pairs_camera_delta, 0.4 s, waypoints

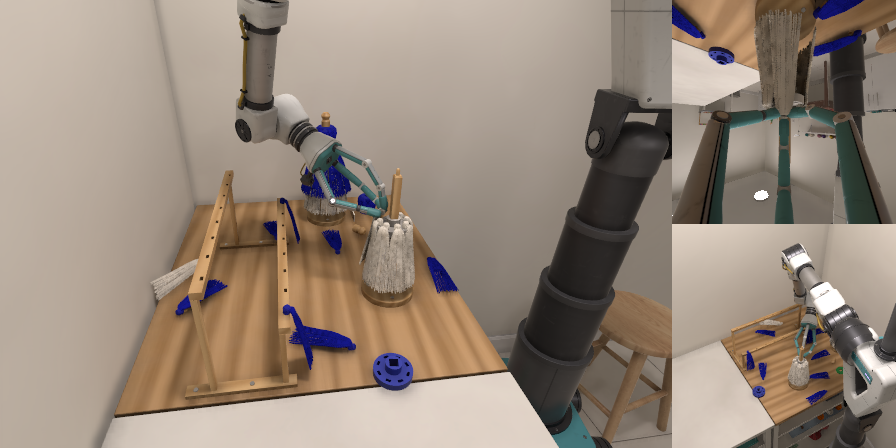R 86 -30 729, 69 68 -24, 72 -64 27, 7, tips 0 -11 198, 9 6 198, -7 4 197. Base. Camera 518, 1 -87 -49

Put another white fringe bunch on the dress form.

position x=+0 y=+5 z=+3 grip=-7 thumb thumb_x=+0 thumb_y=+7 thumb_z=-2 index index_x=-8 index_y=-6 index_z=-4 middle middle_x=+8 middle_y=-4 middle_z=-3 | base forward=+0 left=+0 turn_left=+0.0
